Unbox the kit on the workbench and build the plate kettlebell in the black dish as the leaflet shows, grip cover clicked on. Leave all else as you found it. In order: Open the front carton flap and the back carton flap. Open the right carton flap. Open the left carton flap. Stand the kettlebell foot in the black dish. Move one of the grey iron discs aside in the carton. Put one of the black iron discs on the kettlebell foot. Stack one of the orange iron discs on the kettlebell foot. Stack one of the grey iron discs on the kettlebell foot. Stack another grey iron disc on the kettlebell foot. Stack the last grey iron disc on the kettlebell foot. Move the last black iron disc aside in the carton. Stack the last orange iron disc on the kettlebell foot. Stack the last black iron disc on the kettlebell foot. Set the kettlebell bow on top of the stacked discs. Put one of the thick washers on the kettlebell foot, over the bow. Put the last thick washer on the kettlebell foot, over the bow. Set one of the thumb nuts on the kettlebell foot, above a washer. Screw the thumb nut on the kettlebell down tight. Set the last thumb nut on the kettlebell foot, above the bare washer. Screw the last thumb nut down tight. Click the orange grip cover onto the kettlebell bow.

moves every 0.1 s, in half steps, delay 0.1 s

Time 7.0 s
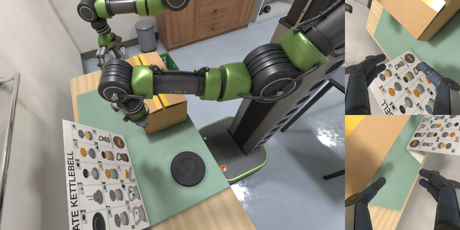C557 R422629408500578438463442427070t500456645i512543647m488543647e502564428 L456622334458581541569558456069t500544646i512457647m488457647e554569323

R548504607490448519500 L570528561501540510500
R552504610492448519500 L573526557501538510500
R557506612494448518500 L575526554501538510500
R561506613496448518500 L577524552501538510500
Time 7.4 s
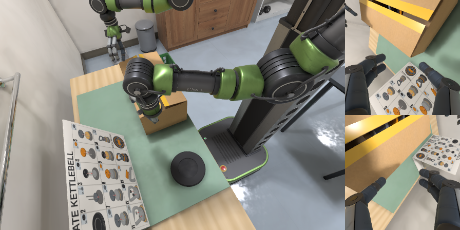C557 R429630426510575434492435425070t500456645i512543647m488543647e507567435 L468627344464579550554561442069t500544646i512457647m488457647e565575326

R560506606500450516500 L574520545501536508500
R557508598500454516500 L568516541501532508500
R547506577503464512500 L555512530499526506500
R535506556503474508500 L542508520500520504500
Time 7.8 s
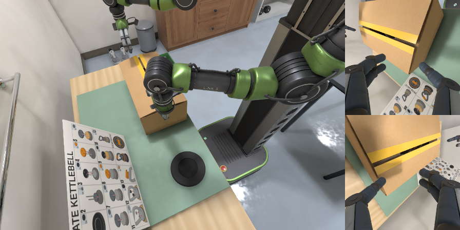C557 R438631444521575437520434428070t500456645i512543647m488543647e513570441 L479631353471577557538564433069t500544646i512457647m488457647e576579327

R521502530 L525504510
R511500515
hold
hold
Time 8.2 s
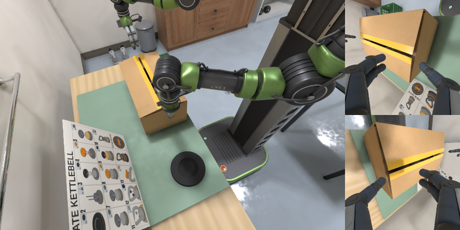C557 R443632451526577441530436430070t500456645i512543647m488543647e515571443 L485632355475577559531564430069t500544646i512457647m488457647e580580328

hold
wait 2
R502498496 L504498498
hold
L504498498
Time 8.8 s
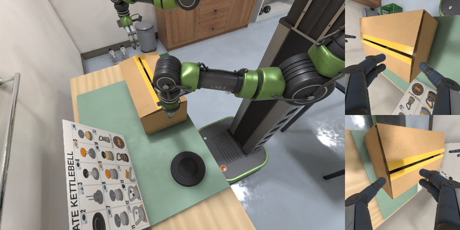C557 R443632452526577441530436430070t500456645i512543647m488543647e515571443 L485632356475577559531564430069t500544646i512457647m488457647e580580328

L504498498
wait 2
R502502498 L502504498
R502514498e498516502 L502516498e498518500
R502532498e498534500 L502534498e498536500
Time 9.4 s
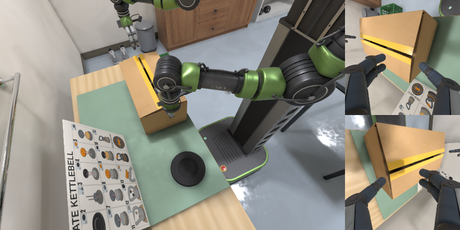C557 R443632451526577441530436430070t500456645i512543647m488543647e515571443 L485632355475577559531564430069t500544646i512457647m488457647e580580327

R504544498e498550500 L502546500e500550500
R502544498e498548500 L502546500e500550500
R502532500e498536502 L502532500e500536500
hold
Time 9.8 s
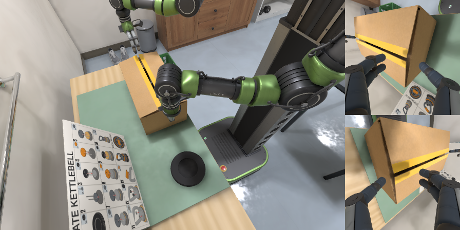C557 R443639451526577441530436430070t500456645i512543647m488543647e515577443 L485639355475577559531564430069t500544646i512457647m488457647e580587328

hold
hold
hold
R512508485 L496510516
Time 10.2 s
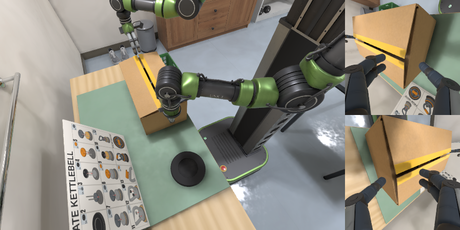C557 R443641451526577441530436430070t500456645i512543647m488543647e515580443 L485641356475577559531564430069t500544646i512457647m488457647e580589328

R519516472500498502500 L489518533500500502500
R524510464 L484514541
R521494468 L484500537
R519478472 L487484531
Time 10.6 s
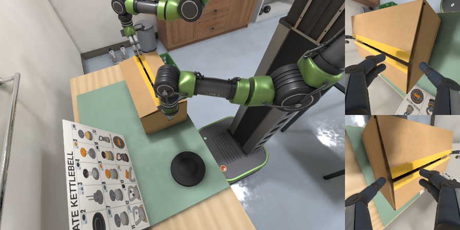C557 R445642448526577441531436430070t500456645i512543647m488543647e518581441 L483643360474577559530564430069t500544646i512457647m488457647e578589329

R519472474 L487474527
R522468476 L486470525
R530466479 L482468522
R543460488 L468464515
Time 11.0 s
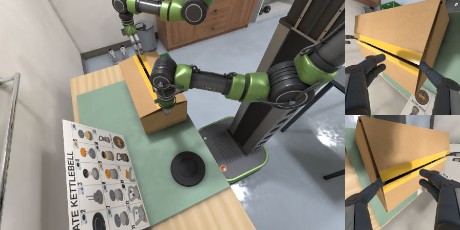C557 R448638444525577441531436430071t500455645i512543647m488543647e522583438 L480639365474577559530564429070t500544646i512457647m488457647e575588330

R557452497t500501500 L453456505
R565436510498502500500t500502501 L442440492500498502500
R572422521498504502500 L433422481499496506500
R583422530496506504500 L425418470497490512500
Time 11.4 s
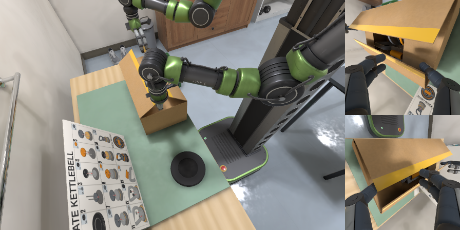C557 R456630444525577441531436430070t500456646i512543647m488543647e529586437 L472632366474577559531564430070t500545645i512457647m488457647e568585331

R595434537495506508500t500501500 L415426462494486516500
R606458543495506508500 L406450457492484517500t500499500
R612480545495508508500 L398472454492482519500
R612508545495508508500 L396502452490482521500
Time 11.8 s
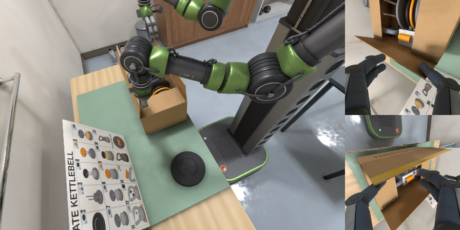C557 R471620450519577439531436430069t500457646i512543647m488543647e539589436 L458621360464576554530565430070t500544646i512457647m488457647e559581331

R608532545495508508500 L398528454490482521500
R599556540495508508500 L408554457490482519500
R587574535497506508500t500500499 L419574462492484519500
R566582525497504506500t500499499 L441584470494486516500
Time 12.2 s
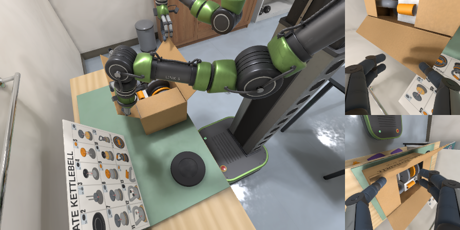C557 R488626457512575436531435430069t500457646i512543647m488543647e553592431 L441626352451574546530564430069t500544645i512457647m488457647e550576331

R549580517500502504500 L460584480
R527558509 L479560488t500501500
hold
R506510501
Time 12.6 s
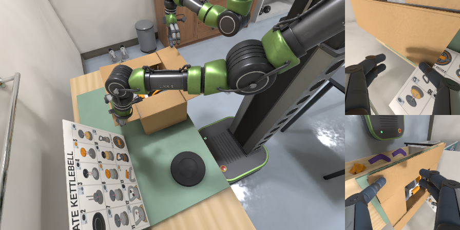C557 R495638460510575435531435430069t500456645i512543647m488543647e559592427 L433638349445572542530565430069t500544645i512457647m488457647e544571331

hold
Rt500499501
hold
R492488495500512498500 L506494501500496500500
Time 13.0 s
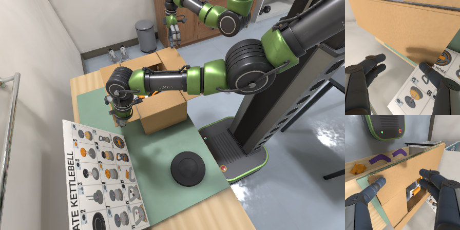C557 R495638460510575435531436430070t500456645i512543647m488543647e560592426 L433638349444572542530565430069t500544645i512457647m488457647e544571331

R473472485501530494500 L512486499500488498500
R454454473501550488500 L518476500500482498500
R441440464502566484500 L520470498502478498500
R436436460502576484500t500501500 L522468498502478498500
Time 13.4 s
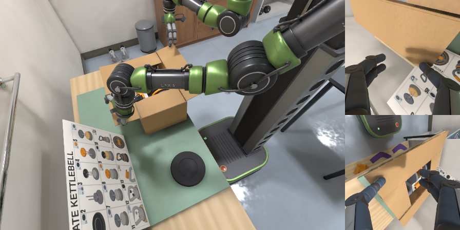C557 R490634458501575434516435426070t500455646i512543647m488543647e559592427 L434636349442572538535564432070t500544645i512457647m488457647e545572331

R436440460500580484500 L520468498502476498500
R439452462499582488500 L522468498502476496500
R447470465499582492500 L522468500502476496500
R453486465498584496500 L522468500502476496500
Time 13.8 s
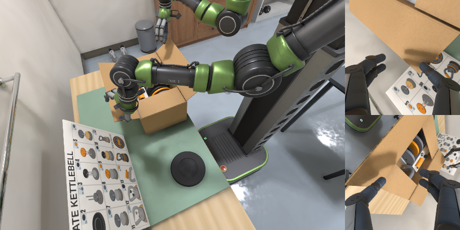C557 R479625451479577439476436427069t500456646i512543647m488543647e558592428 L437631349439573531545565438070t500544645i512457647m488457647e549575332

R459496466498584498500 L522468500502476498500
R461502466498584500500 L522466500502474498500
R463502466500582500500 L524468500504472498500
R461504466500582502500 L526472503504468496500
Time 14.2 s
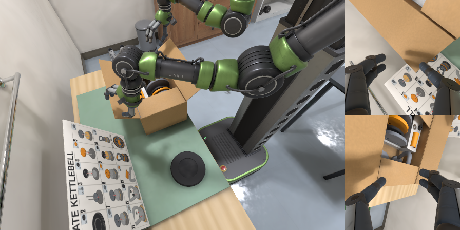C557 R471624446455577455445436446069t500456646i512543647m488543647e561592426 L441626349436573523554564446070t500544645i512457647m488457647e552577333

R461504466500584502500 L528474503506462497500
R461506466500584502500 L527478507508452497500
R463508466500584500500 L531486511512440497500
R465508466498584500500 L533496515516430498500
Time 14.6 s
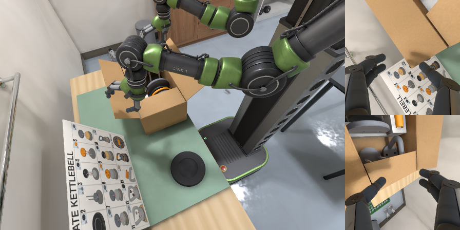C557 R464626441439577481427436477069t500456646i512543647m488543647e566592425 L445622349433574511566565463070t500544645i512457647m488457647e555578334

R467512467498584498500 L534502517518424498500
R469516469496584498500 L532504519518422498500
R471520469496582496500 L532506519518420498500
R473524469496582496500 L530508521518422500500
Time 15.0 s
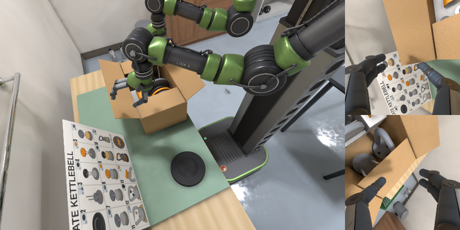C557 R458628437438578510423437514069t500456646i512543647m488543647e564592426 L450623352434575490575566500070t500544645i512457647m488457647e557579337

R473522469498582496500 L528510523518426502500
R475524469498584496500 L524510524516430506500
R475522469496584496500 L521512528513436507500
R476532474494580495500 L519512528511440507500
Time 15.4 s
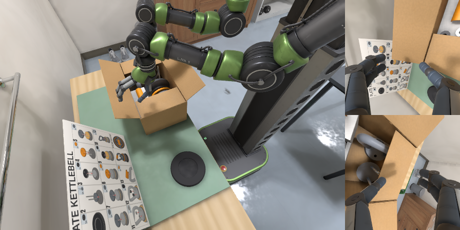C557 R453632433451579536437439548069t500456646i512543647m488543647e556592427 L454624355442576470566565536070t500544645i512457647m488457647e557579339

R482546482494572495500 L519514530509442509500
R490562495494562495500 L517512530509444509500
R497568506494548495500 L517514532509444509500
R498556518494534497500 L515512530509444509500
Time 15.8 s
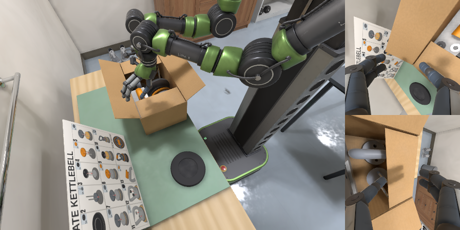C557 R450640430471582550459442571069t500456646i512543647m488543647e546591425 L456627360450575456547566559070t500544645i512457647m488457647e557578343

R493532529 L515514532509444511500
R490502537498508500500 L515512530509446511500
R486474537 L515514530509446511500
R486446537 L515512530509446509500
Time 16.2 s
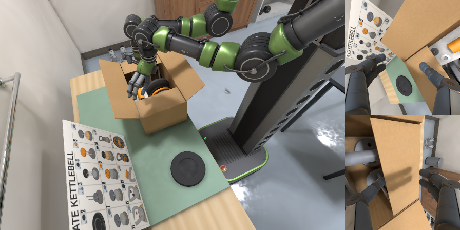C557 R449646435478583551467444576069t500456646i512543647m488543647e542590426 L459629365462575446523564573070t500544645i512457647m488457647e556576346

R484420539 L513512529509446509500
R481404548 L515516530509446509500
R474402564t500500499 L516522526509446509500
R466414583 L514536521509450509500
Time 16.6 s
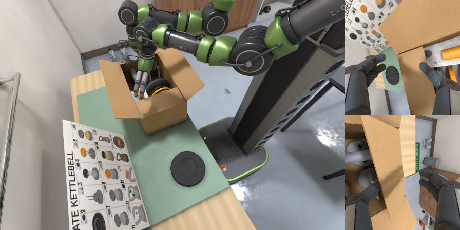C557 R446633442478583551467444576069t500456646i512543647m488543647e539590427 L461632369476576440495561579070t500544645i512457647m488457647e553574350

R460436599 L513554515507456507500
R455464610 L511564507508464505500
R453494614 L512570499506470503500
R455526610t500500501 L513556487506478503500
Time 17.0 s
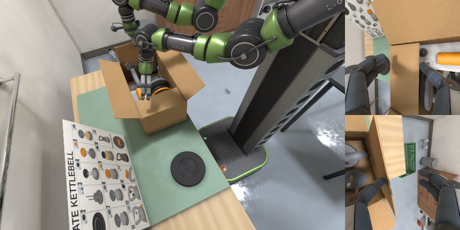C557 R439624458478583551467445576070t500456645i512543647m488543647e530587430 L463641372489578438474557578070t500544645i512457647m488457647e550570353

R460556599 L517532473504486502500
R468576581 L520500464
R478586558 L522472462
R488572537 L522444460
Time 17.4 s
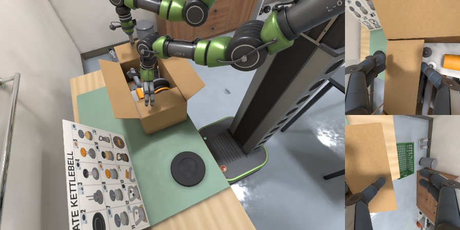C557 R432633474478583551467445576070t500455646i512543647m488543647e522584436 L465646368493579439467556576070t500545645i512457647m488457647e550571352

R496546518 L520418458t500499500
L525404448
L531404433
L540418416
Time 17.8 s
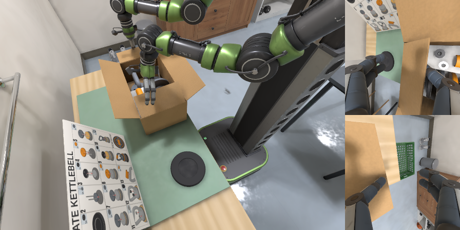C557 R430641478478583551467444576070t500456646i512543647m488543647e520583438 L468633361492579440467555577070t500544645i512457647m488457647e557577347

L546438398
L551466388
L552496384
L551530390
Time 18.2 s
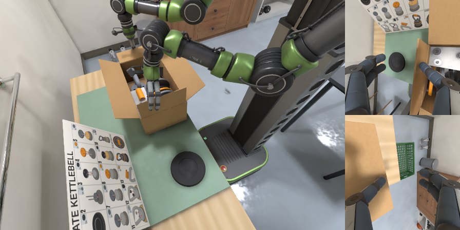C557 R431641478478583551467444576070t500456646i512543647m488543647e520583438 L475624345492580440467555577070t500544645i512457647m488457647e565583339

L546558400
L538578417
L530588439
L520574460
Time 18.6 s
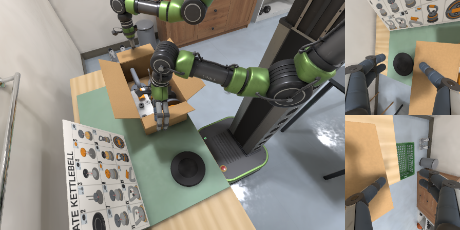C557 R431641478478583551467444576070t500456646i512543647m488543647e520583438 L482633329493579440467555576070t500544645i512457647m488457647e575588332

L512548479
hold
hold
hold
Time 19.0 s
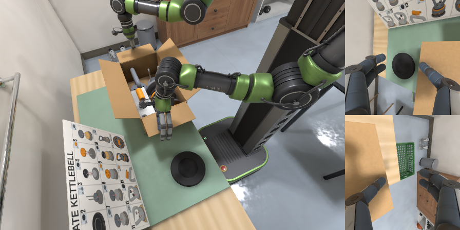C557 R430641478478583551467444576070t500456646i512543647m488543647e520583438 L484641326493579439467556576070t500544645i512457647m488457647e579589330

hold
R509468493496504500500t500496500i500505500m500505500 L511466493503508488500
R515440485492510497500t500495500 L521434486505518474500
R529416471488516497500 L535404473507534465500
R543414454486520495500i500502500m500502500 L550400463508546461500
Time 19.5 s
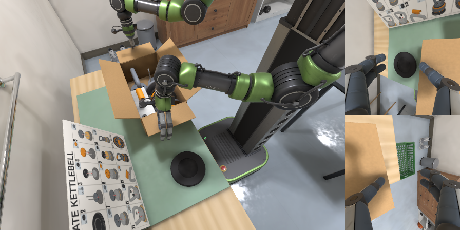C557 R431638477479584550468446578076t500453646i512546647m488546647e521583438 L485637325495580440473556578070t500544645i512457647m488457647e578588330

R555442431484520494500 L565420450505560468500
R565476412484520494500 L580448444502568480500
R572506401484520496500 L588476438499574494500
R574520397484520496500 L595490437496576504500
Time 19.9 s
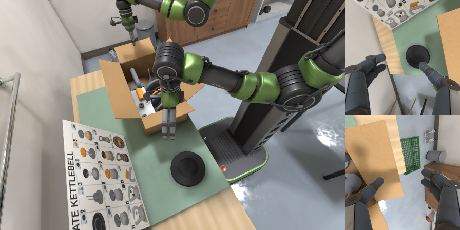C557 R439628467487588545475453585079t500451646i512548647m488548647e525585436 L493624318492583445507556583070t500544645i512457647m488457647e581589327

R576526399484520496500 L595496435495578508500
R576534401480522496500 L595498435493578509500
R575542407476526496500 L591498435491578505500
R573550413472528497500 L589498436490578503500
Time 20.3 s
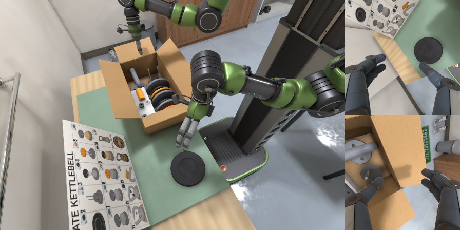C557 R451632450493592538485461591079t500451646i512548647m488548647e536589431 L508623308466581452540558571070t500544645i512457647m488457647e602592325

R566550426472528497500 L589498436488580499500
R556544439474524497500 L588498438488580497500
R538528462482516498500 L588500440488580495500
L586500442489580491500
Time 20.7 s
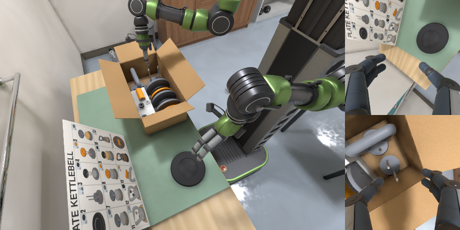C557 R462640437500597525499475597079t500451646i512548647m488548647e547591429 L522623297447579468566562543070t500544645i512457647m488457647e620590330

R507504495496504502500 L584502444489578489500
L581502448491578485500
L579504451494578483500
R502500500 L577504453496578482500
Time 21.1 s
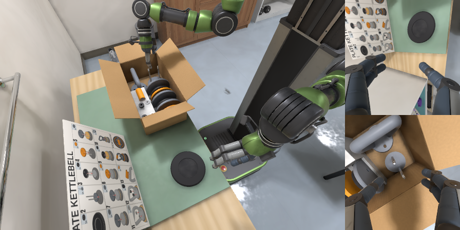C557 R464642435500598520503479598079t500451646i512548647m488548647e549591428 L535623289441580489580560507070t500544645i512457647m488457647e624589339

L575504455498578480500
L573506457500578480500
L572506461500578482500
L570508463499578486500
